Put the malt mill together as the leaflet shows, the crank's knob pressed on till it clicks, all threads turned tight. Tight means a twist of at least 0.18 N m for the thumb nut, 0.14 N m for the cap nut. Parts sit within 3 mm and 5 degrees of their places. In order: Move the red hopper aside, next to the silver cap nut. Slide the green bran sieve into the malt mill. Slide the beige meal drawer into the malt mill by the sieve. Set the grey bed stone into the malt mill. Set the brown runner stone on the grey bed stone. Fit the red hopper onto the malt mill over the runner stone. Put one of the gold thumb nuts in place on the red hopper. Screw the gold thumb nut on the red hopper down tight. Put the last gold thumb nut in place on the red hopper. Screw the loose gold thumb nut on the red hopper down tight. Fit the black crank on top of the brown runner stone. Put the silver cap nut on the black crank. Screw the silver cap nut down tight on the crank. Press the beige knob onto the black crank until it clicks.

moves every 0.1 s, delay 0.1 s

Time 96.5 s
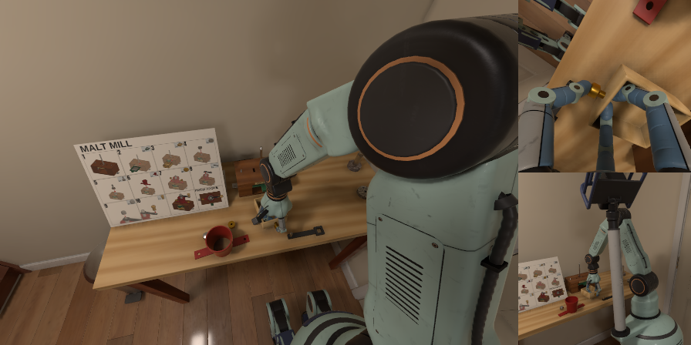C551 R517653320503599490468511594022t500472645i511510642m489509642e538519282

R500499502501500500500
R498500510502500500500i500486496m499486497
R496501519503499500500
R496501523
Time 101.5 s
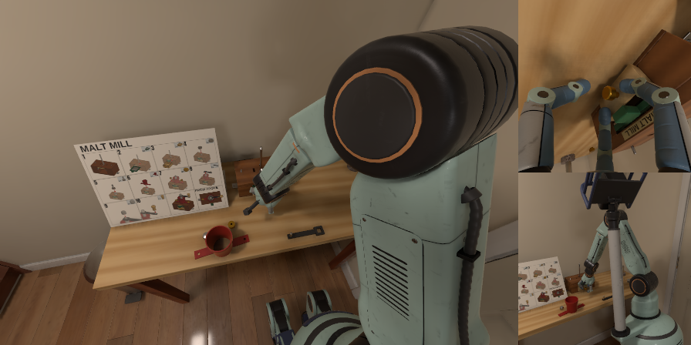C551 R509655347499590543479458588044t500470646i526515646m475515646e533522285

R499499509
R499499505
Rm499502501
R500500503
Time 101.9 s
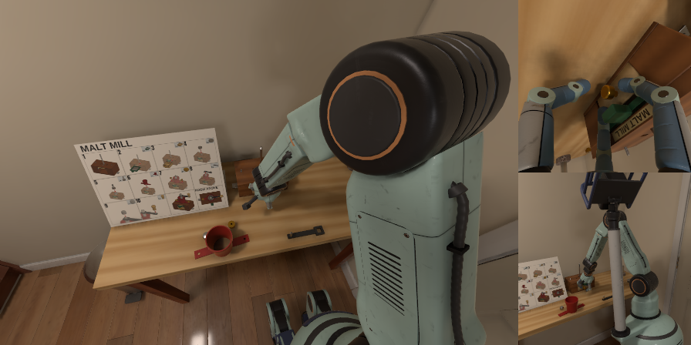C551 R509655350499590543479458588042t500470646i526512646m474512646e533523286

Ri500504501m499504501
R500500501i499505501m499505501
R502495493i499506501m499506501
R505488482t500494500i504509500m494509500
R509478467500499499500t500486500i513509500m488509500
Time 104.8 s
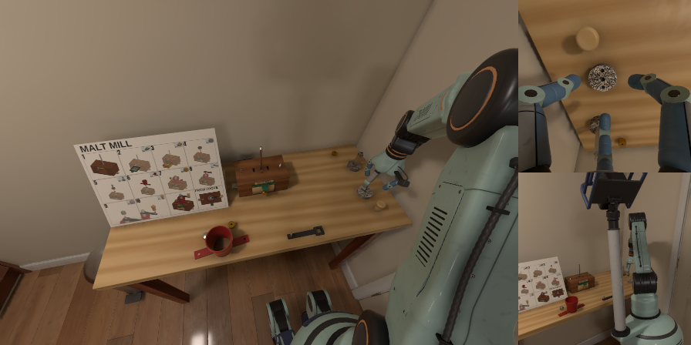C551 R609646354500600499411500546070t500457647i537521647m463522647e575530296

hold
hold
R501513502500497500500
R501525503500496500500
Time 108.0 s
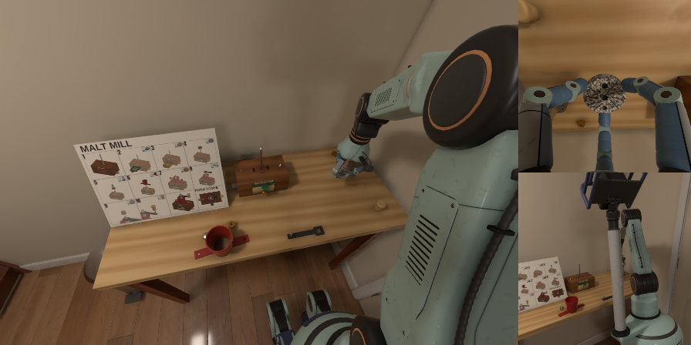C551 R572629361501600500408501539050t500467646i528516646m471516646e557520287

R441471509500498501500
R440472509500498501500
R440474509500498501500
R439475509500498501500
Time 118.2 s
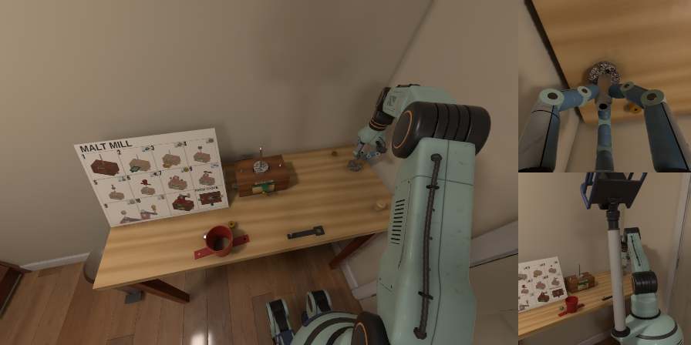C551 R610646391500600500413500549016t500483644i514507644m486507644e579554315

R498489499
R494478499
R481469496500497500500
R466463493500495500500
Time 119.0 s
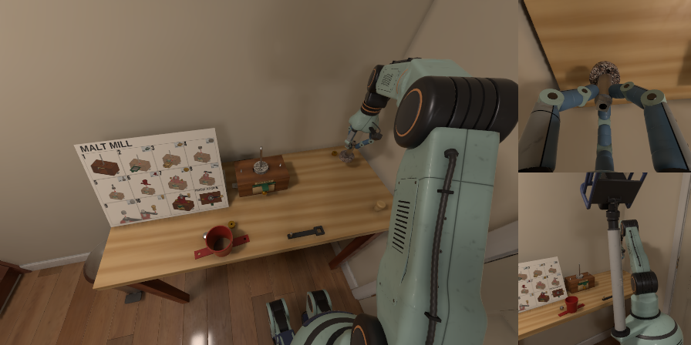C551 R589624387501600501408501540016t500483644i513507644m486507644e566536304

R447470489499492501500
R447471489500492500500
R447473489500492500500
R446474489499492501500
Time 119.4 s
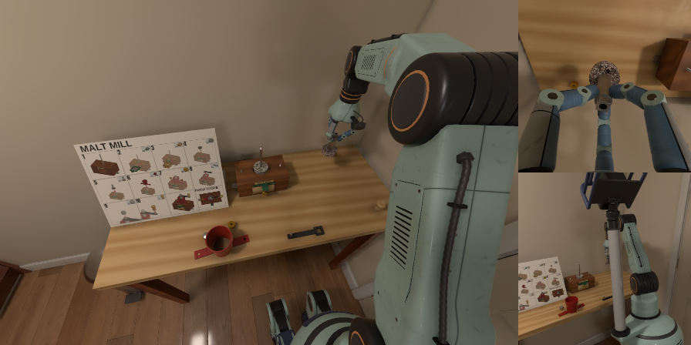C551 R568613383501600501405501530016t500483644i513507644m486507644e558529298

R446474490499492501500
R445475489500492501500
R446477489500492501500
R445477489500492500500
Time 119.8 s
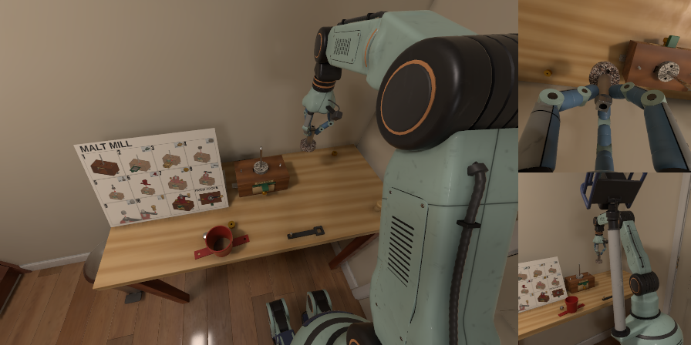C551 R541600377501600501401500516016t500483644i513507644m486507644e548523291

R444479489499492500500
R444482489499492501500
R449487490500492501500
R456491491500493501500
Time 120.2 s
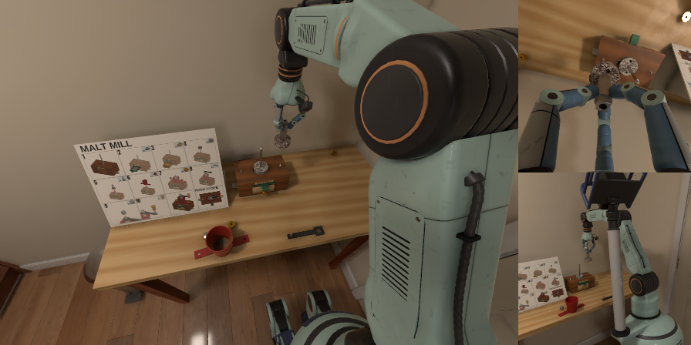C551 R517592373501600500400501504016t500483644i513507644m486507644e540523289

R469499494500495501500
R481505497
R492505498
R498502499
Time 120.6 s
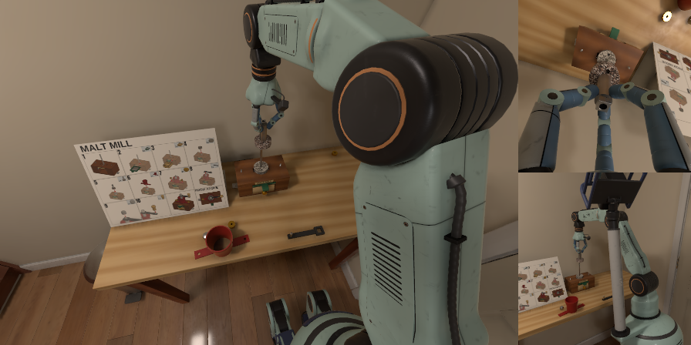C551 R505592370500600501400500498016t500483644i513507644m486507644e537524289

hold
hold
hold
R500499500500499500500
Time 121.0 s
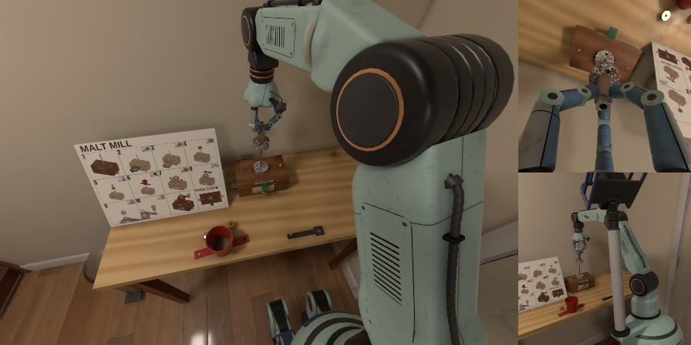C551 R505593370500600500400500498016t500483644i513507644m486507644e537524289

Ri479490487m522489486
R500500500
hold
hold
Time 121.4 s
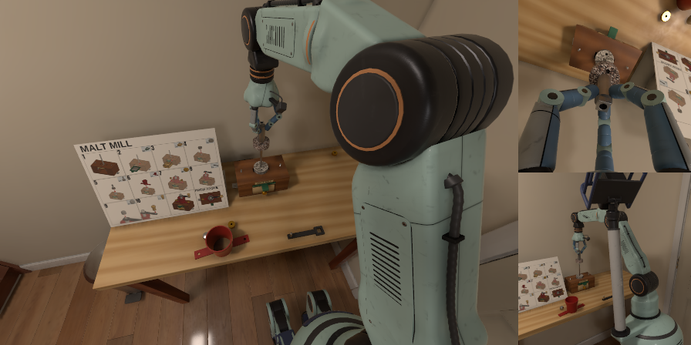C551 R505593370500600500400500497016t500483644i513507644m486507644e537524289

hold
R500501500501500499500
R500503499
R500505499501501499500
R500506500
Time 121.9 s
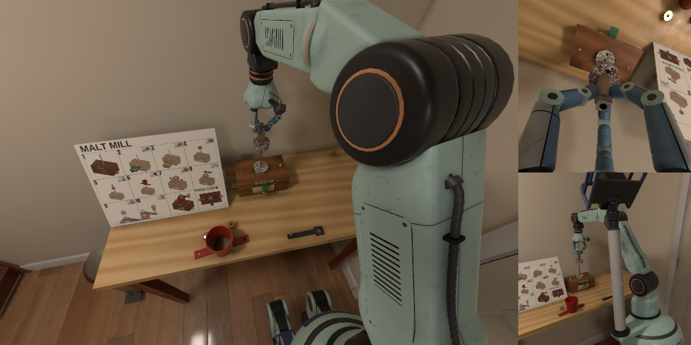C551 R505594370501600501400501497016t500483644i513507644m486507644e537524289

R500506500500500500500
R500505500
R500503500
hold
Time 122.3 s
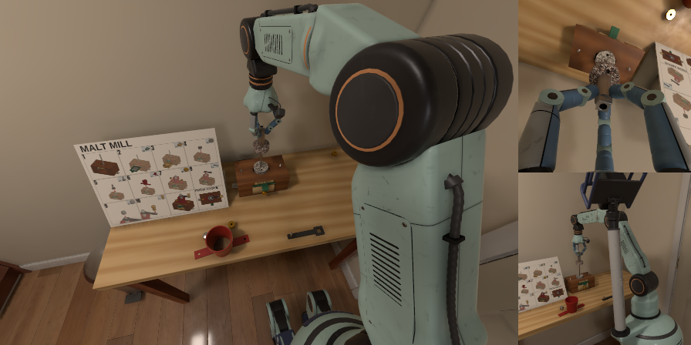C551 R504597370501600502400501498016t500483644i513507644m486507644e537524289

hold
hold
R501505499
R501513499
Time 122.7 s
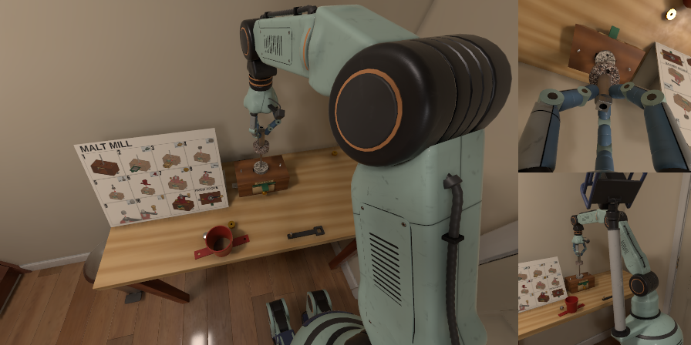C551 R505598370501600502400501498016t500483644i513507644m486507644e537524289

R500520500
R500524500
R500527500
R500528500
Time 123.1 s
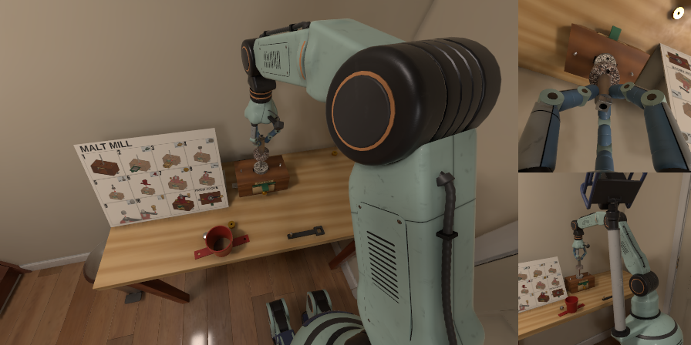C551 R505609370501600501400501498016t500483644i513507644m486507644e536525291

R500524500
R500520500
R500515500
R500511500
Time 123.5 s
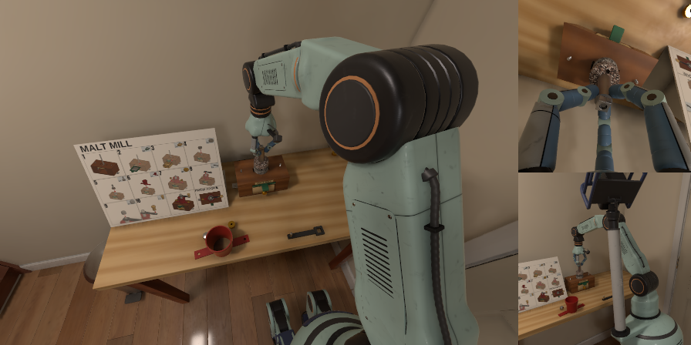C551 R505618370501600502400501498016t500483644i513507644m486507644e535527293

R500508499
R500505500
Ri479491487m523489485
R500501500
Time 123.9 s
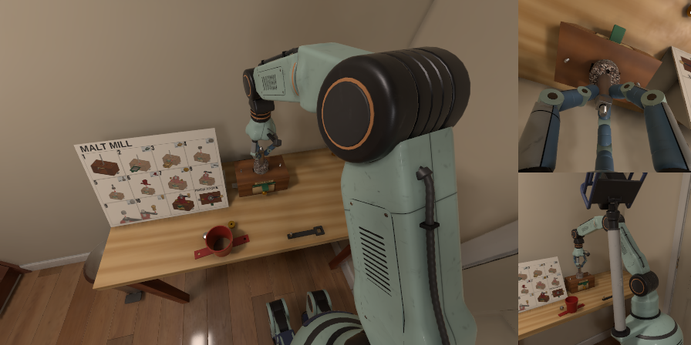C551 R505621370501600502400501498016t500483644i513507644m486508644e535528294

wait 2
Rt500507497i489495495m512494494
Rt500499500i499500500m501500500
Rt500498500i502501500m498501500
R500502500t500496500i503502500m497502500
Rt500493500i507504500m493504500
Rt500492501i508505501m492505501
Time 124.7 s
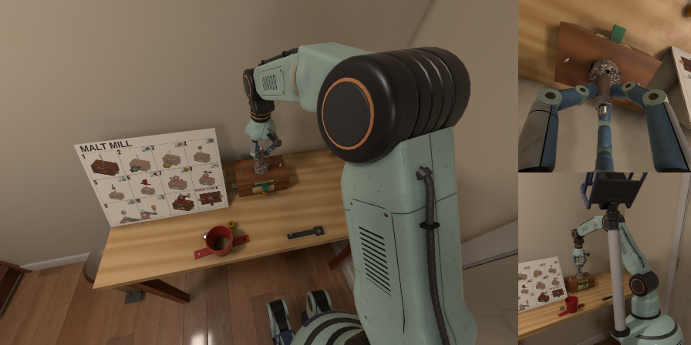C551 R505621370501600502400501498023t500479644i516509645m483509644e535528294

Rt500495502i507504502m494504502
Rt500497502
Rm498501501
Ri501501500
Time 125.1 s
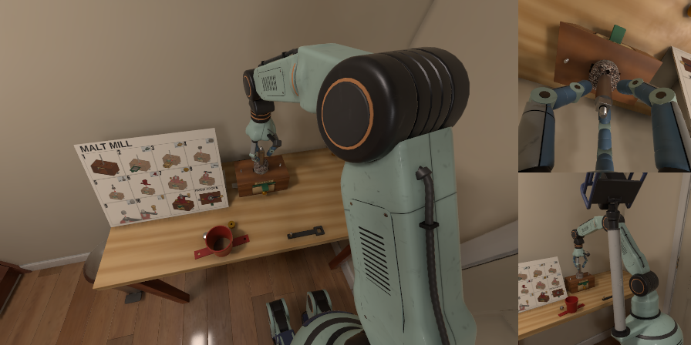C551 R505621370501600502400501498040t500472647i524514646m476514646e535528294

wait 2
R500489500
R499478498t500494500i505503500m495503500
R493473485500501500500t500482500i516509500m484509500
R485474470500503500500t500473500i523514500m477514500
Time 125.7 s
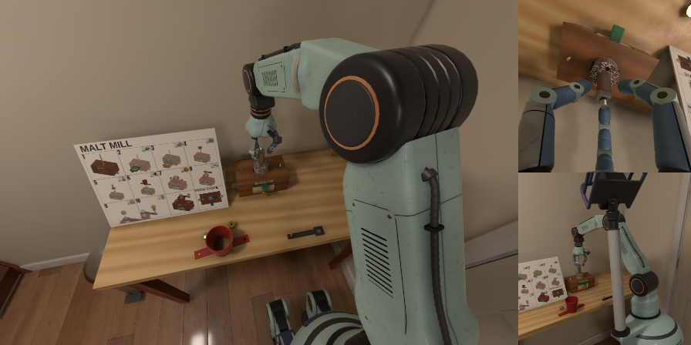C551 R504615369501600502400501498047t500468647i527516646m473515647e536525290

R479487455499505500500m481511500
R475503446499505500500
R473513444499505500500
R473517444499506500500
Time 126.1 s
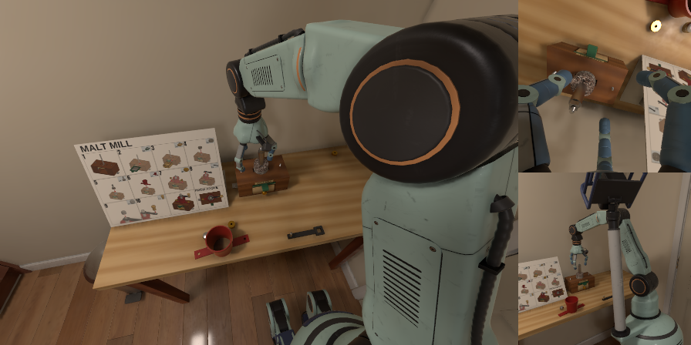C551 R494612349501600502400501505095t500444647i547528646m452528647e536517277

R474519445499506501500i501500500
R474521445499505501500
R475522446499505501500
R475524447499505501500
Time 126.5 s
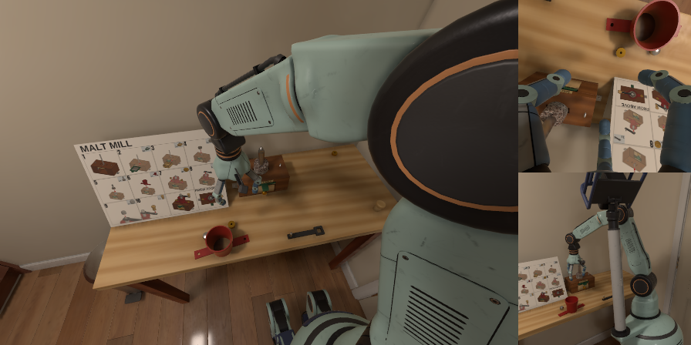C551 R483620324501600501401501513096t500444647i548528646m451528647e535514269

R476524451499505501500
R480522459498504501500
R487520472
R493517486499501500500
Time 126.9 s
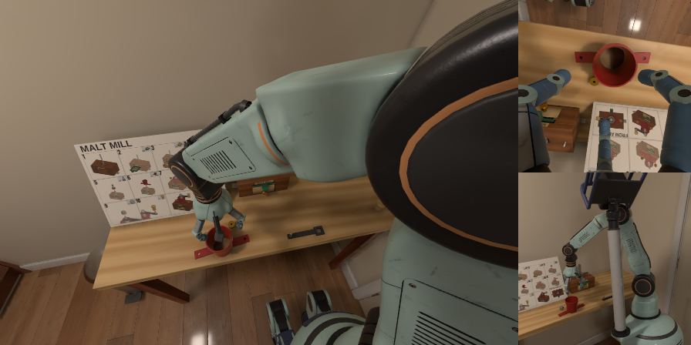C551 R473630304501600500402500520096t500444647i548528646m451528647e531514268

R497510495
hold
hold
hold
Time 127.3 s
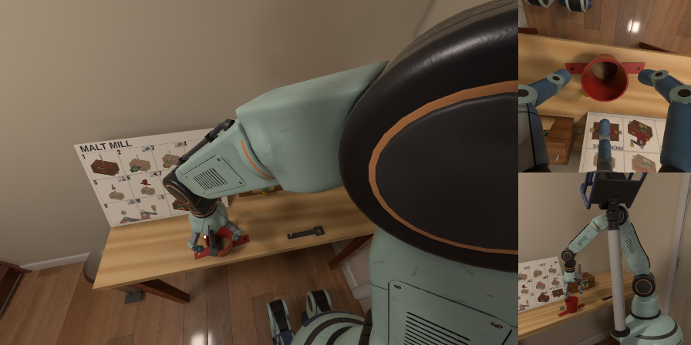C551 R472634302501600500402501520096t500444647i548528646m451528647e529515268

R500513501
R499525501500499500500
R499526501
R500521501t500505500i495497500m504498500
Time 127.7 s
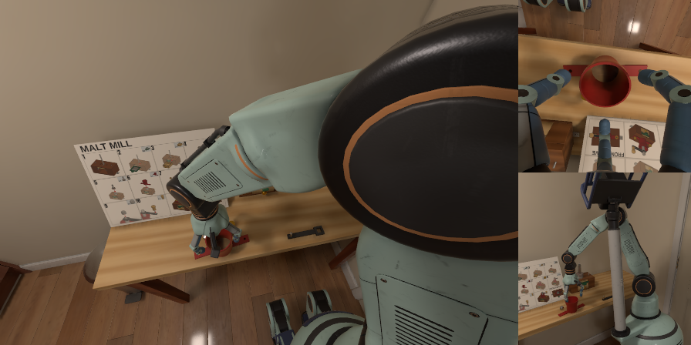C551 R472641302501600500402501519096t500444647i548528646m451528647e525518271

R501514500
R500509500i495497500m504498500
R500505500t500503500m503498500
Rt500501500i497498500
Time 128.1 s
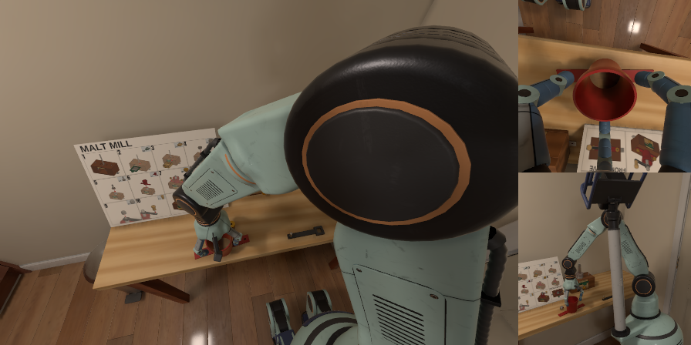C551 R472646302501600500402501519087t500448647i544525646m455526647e523519273

Rt500507499i491495499m509495499
Rt500503500i496498500m504498500
Rt500510499i488493498m512493498
Rt500517497i478487495m522487495
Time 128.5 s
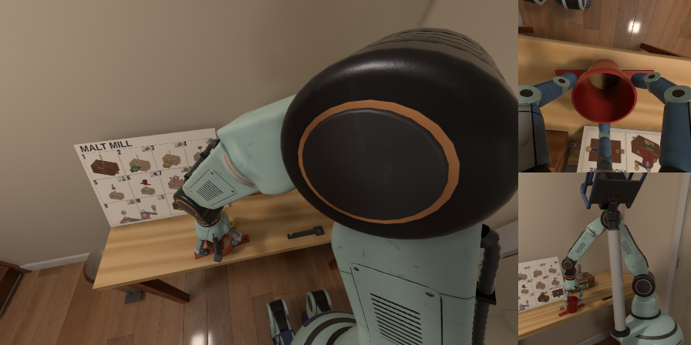C551 R472646302501600500402501519076t500454646i539522646m460523646e523519273

Rt500522495i471484491m529484491
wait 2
R500488500
R501475502
R504459508
R508448516500501500500
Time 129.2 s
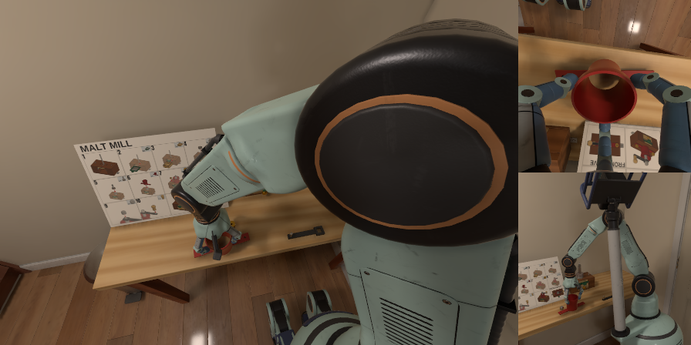C551 R473639303501600500402501519075t500454646i539522646m460523646e528516270

R513445526500502500500
R516447535500502500500
R519453542500502500500
R522459546500502500500
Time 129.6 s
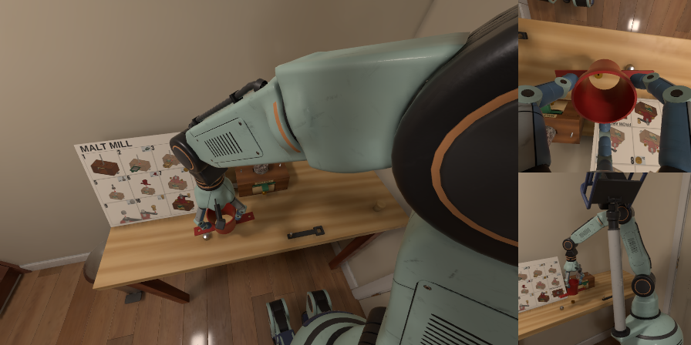C551 R479616316500600500402500522075t500454646i539522646m460523646e538512266

R524463549500503499500
R524467551501503499500
R525471554501503500500
R526475555501503500500
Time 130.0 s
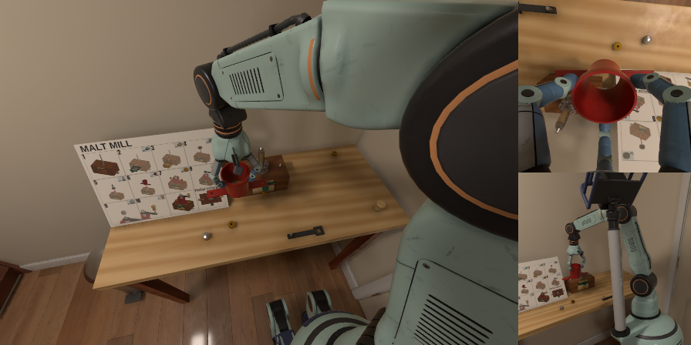C551 R489600338500600500403500526075t500454646i539522646m460523646e539514272

R526480556501503499500
R526487555501503499500
R524504551501503500500
R519523540501503500500
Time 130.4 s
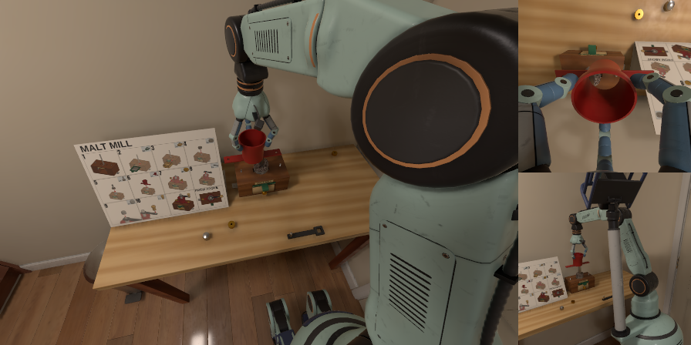C551 R501593362500600500405500530075t500454646i539522646m460523646e537521285

R511537523
R503541507
R499534499
R499523499
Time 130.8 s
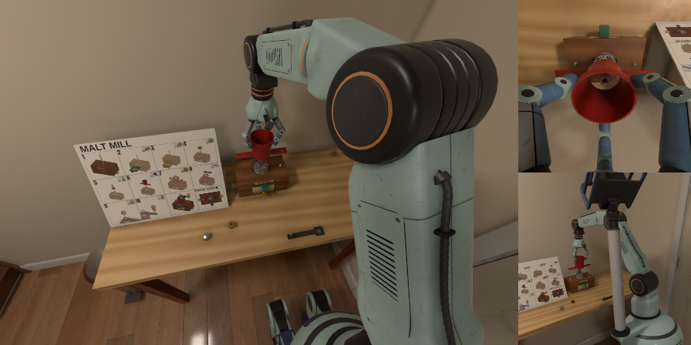C551 R505609371500600500405500532075t500454646i539522646m460523646e536526292

R500512499
R500503499500500500500
hold
hold
